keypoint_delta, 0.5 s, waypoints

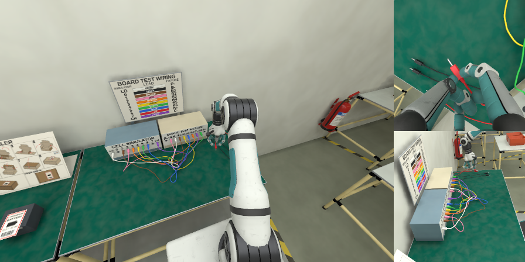R 122 750 675, 0 97 -25, 4 25 97, 39, tips 0 28 100, 12 -2 144, 16 22 109, -16 22 108, -11 -1 143. Base. Camera 1731, 0 68 73, 100 0 0

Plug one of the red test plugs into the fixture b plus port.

R510498504420507554519500510t500501500i487502492m500500500r500500500l512500493 B500500500
